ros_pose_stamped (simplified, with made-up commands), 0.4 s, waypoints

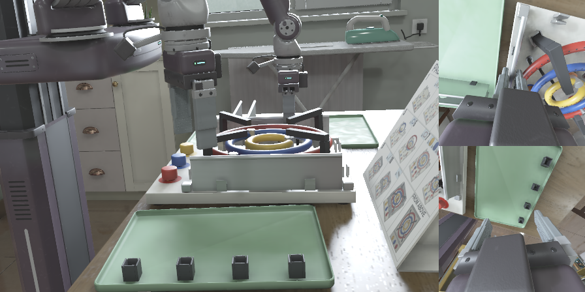R 291 -361 201, 0 0 -100, 48 -88 0, 94. L 447 143 97, -1 -2 -100, -4 -100 2, 17. Base. Camera 416 -1059 383, -12 95 -28, 99 10 -7
right_pose: {position: {x: 0.2914, y: -0.3612, z: 0.2013}, orientation: {x: 0.969, y: 0.248, z: -0.001, w: 0.001}}
right_gripper: {position: 0.0939}
left_pose: {position: {x: 0.4467, y: 0.1428, z: 0.0969}, orientation: {x: 1.000, y: -0.020, z: -0.006, w: 0.009}}
left_gripper: {position: 0.0168}
base: {forward: 0.0000, left: 0.0000, turn_left: 0.000}

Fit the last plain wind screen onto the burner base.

right_pose: {position: {x: 0.2919, y: -0.3613, z: 0.2010}, orientation: {x: 0.969, y: 0.248, z: -0.001, w: 0.001}}
left_pose: {position: {x: 0.4476, y: 0.1426, z: 0.1129}, orientation: {x: 1.000, y: -0.020, z: -0.001, w: 0.009}}
base: {forward: 0.0001, left: 0.0000, turn_left: 0.000}
